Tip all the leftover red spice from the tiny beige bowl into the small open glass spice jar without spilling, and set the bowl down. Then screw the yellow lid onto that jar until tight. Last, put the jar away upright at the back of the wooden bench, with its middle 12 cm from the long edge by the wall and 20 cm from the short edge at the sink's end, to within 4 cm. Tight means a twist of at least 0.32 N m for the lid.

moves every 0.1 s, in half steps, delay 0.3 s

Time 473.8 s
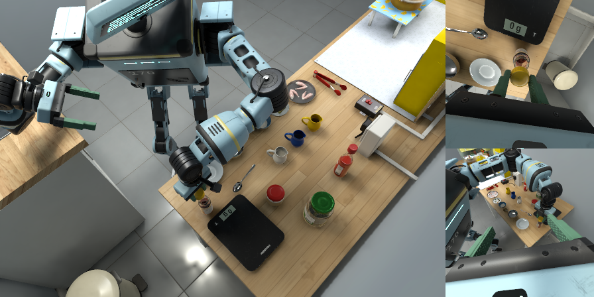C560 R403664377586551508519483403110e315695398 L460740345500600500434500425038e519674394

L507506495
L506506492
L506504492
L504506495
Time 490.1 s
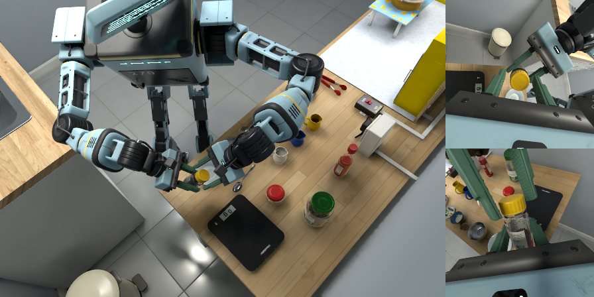C560 R465720347574567492489500401041e361706389 L466707345425565489456463582056e547682415

L498498499497476523500
L498502499498474522500
L500502497496476520500
L501500498498478519500
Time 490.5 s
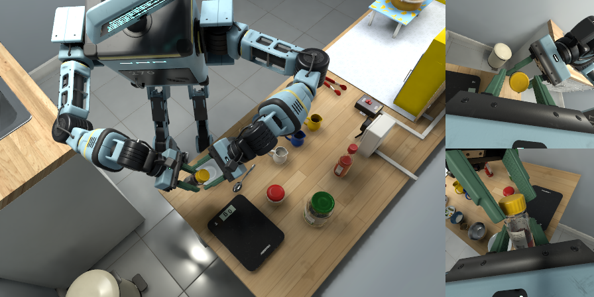C560 R465720347574567492489500401041e361706389 L466707344419552473448457574056e553684422

L500500500500484513500
hold
L498500499499500502500
hold
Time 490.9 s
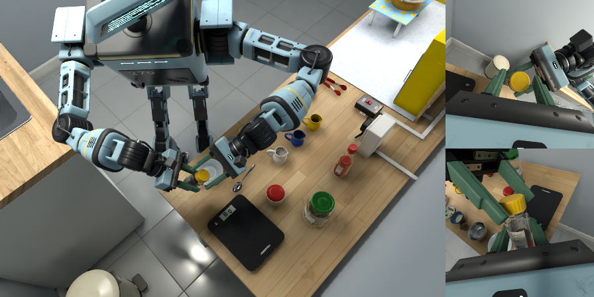C560 R465720347574567492489500401041e361706389 L466707344418540458442450565056e557687429

L500500500500500500460
L502500501500500500460
L500500500500500500460
L500500500500500500461
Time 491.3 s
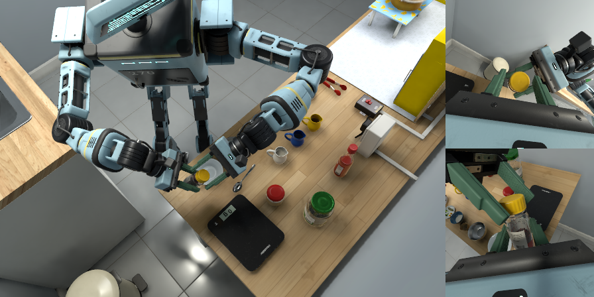C560 R465720347574567492489500401041e361706389 L466707344418538457442449564056e557688429

hold
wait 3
R500500500500500500540
R500498500500500500540
R500498500500500500540
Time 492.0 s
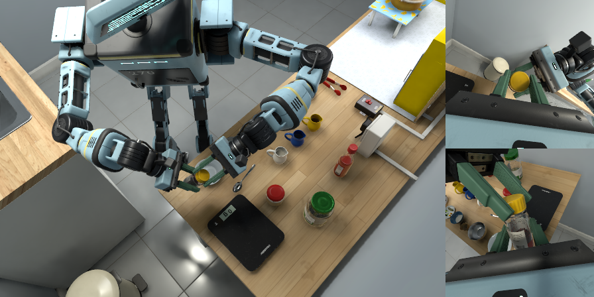C560 R465720347574567492489500401041e362706389 L466707344418538457442449564038e557688430

R500500500500500500526
hold
hold
hold
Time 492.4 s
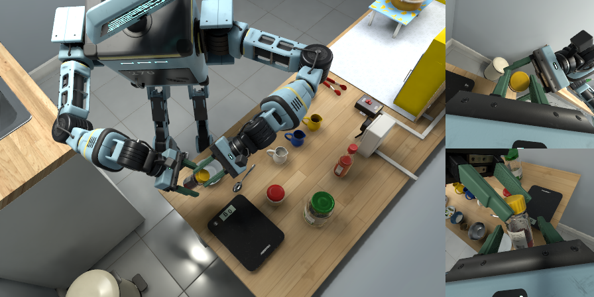C560 R465720347574567492489500401079e362706389 L466707344418539457442449564038e557688430

hold
R492492501
R477480502
R458462504 L503500497500498500500
R441446506 L509504495501494498500
R438444506 L520506488504488495500
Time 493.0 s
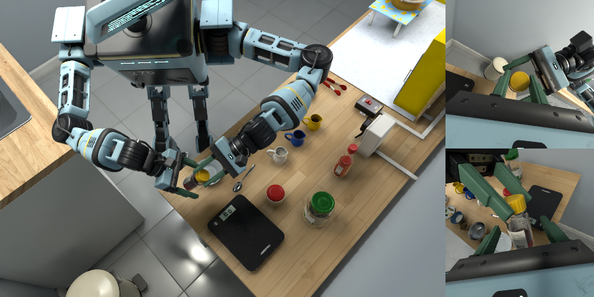C560 R465720347574567492489500401084e361706389 L466707344418538457442449564038e557688430

R449454505 L531510481506480492500
R471472504 L543516473507474488500
R489488501 L551518469509468486500
L558518467509464486500
